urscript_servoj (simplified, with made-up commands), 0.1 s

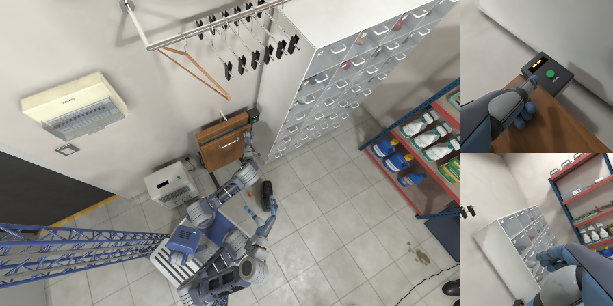R joints 10 -48 -12 103 47 60 37, 368 -100 1248, 50 85 -16, 87 -50 4, 81, tips 13 -10 103, 18 89 104, 3 90 105, -11 90 102. L joints -20 60 -24 103 57 -64 -4, 832 255 648, 59 57 -57, -41 -40 -82, 0, tips 54 -80 67, 19 -68 88, 4 -70 93, -11 -66 89. Torso joints 245. Camera 215 -94 2008, 29 25 -92, 63 -78 -1
right: servoj([0.1787, -0.8295, -0.2174, 1.7947, 0.8220, 1.0439, 0.6535])
right: rq_move(0)
right: set_thumb([0.013, -0.010, 0.103])
right: set_index([0.018, 0.089, 0.104])
right: set_middle([0.003, 0.090, 0.105])
right: set_ring([-0.011, 0.090, 0.102])
left: servoj([-0.3559, 1.0395, -0.4157, 1.7917, 0.9905, -1.1216, -0.0765])
left: rq_move(255)
left: set_thumb([0.054, -0.080, 0.067])
left: set_index([0.019, -0.068, 0.088])
left: set_middle([0.004, -0.070, 0.093])
left: set_ring([-0.011, -0.066, 0.089])
set_torso([0.245])

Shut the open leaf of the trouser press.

left: servoj([-0.3754, 1.0288, -0.4069, 1.8108, 1.0077, -1.1307, -0.0809])
